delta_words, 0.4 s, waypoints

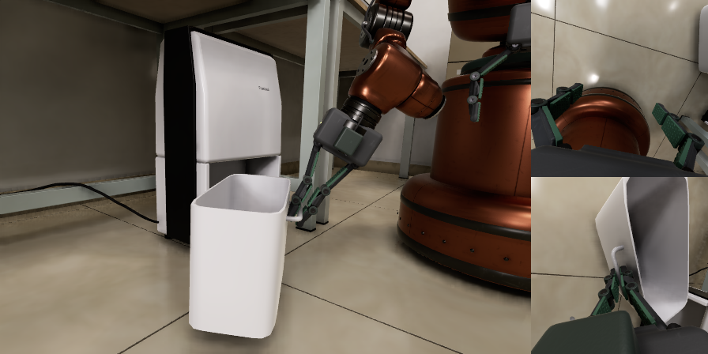R 64 152 522, -46 89 5, -88 -47 10, 6. L 437 -16 517, 0 100 0, -81 0 59, 138. Camera 335, 1 17 99, 100 -3 0

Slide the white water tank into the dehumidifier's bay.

R right 32 up 11 away 170 cw 22 tipleft 1 close 6 L right 0
